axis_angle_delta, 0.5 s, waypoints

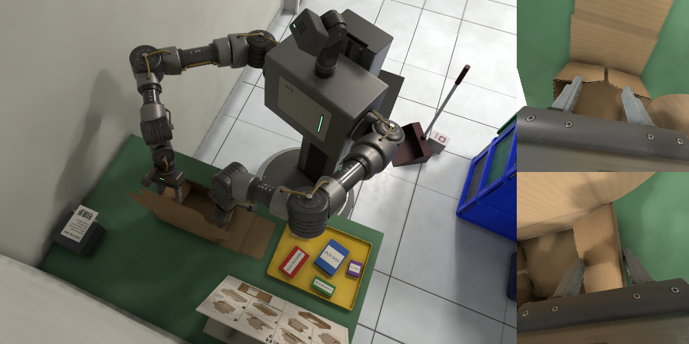R 607 -173 68, 30 25 -92, 40 -91 -11, 60. L 520 24 86, 3 -9 -100, 93 37 -1, 63. Base. Camera 745 413 1310, -31 -31 -90, -70 71 -1

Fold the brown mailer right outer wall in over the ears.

right position: 0.3 0.0 -2.4; rotation: -0.83 -0.44 -0.35 7.2; gripper: 5.8
left position: -0.1 0.1 -1.6; rotation: 0.55 -0.81 -0.20 0.3; gripper: 6.4
base: 0.0 0.0 0.0
